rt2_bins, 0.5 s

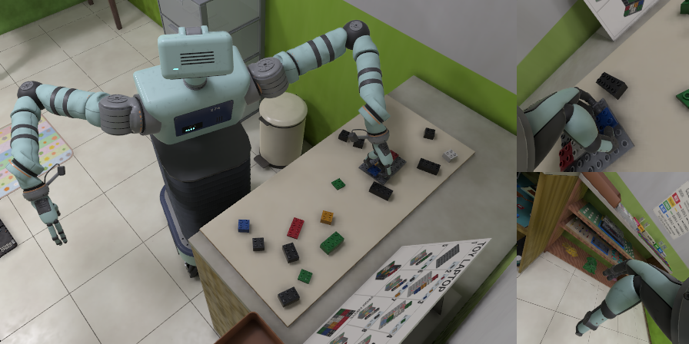R 264 -498 823, 0 0 -100, 100 0 0, 81, tips 13 -10 103, 18 89 104, 3 90 105. L 472 439 843, -10 -14 -98, -92 -36 15, 16, tips 14 -19 91, 14 -59 91, 5 -36 57. Base. Camera 1049 -216 1892, -55 24 -80, 41 91 0

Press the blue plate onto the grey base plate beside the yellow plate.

0 128 128 128 128 128 128 0 128 128 128 128 128 128 128 128 128 128 129 125 128 128 128 251 128 128 128 128 128 128 128 128 128 128 128 128
